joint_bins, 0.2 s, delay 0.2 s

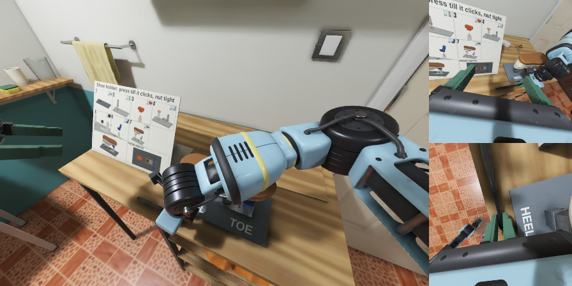R joints 124 7 -104 107 -105 66 44, 424 82 25, 19 22 -96, 86 -50 6, 12. L joints 61 77 -8 114 -62 59 -21, 500 313 263, 49 -74 -46, -79 -60 14, 105. Torso joints 355. Base. Camera 217 -7 466, 77 -7 -64, -8 -100 0

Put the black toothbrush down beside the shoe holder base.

127 128 128 128 127 128 128 0 128 128 128 128 128 128 128 243 128 128 128 128
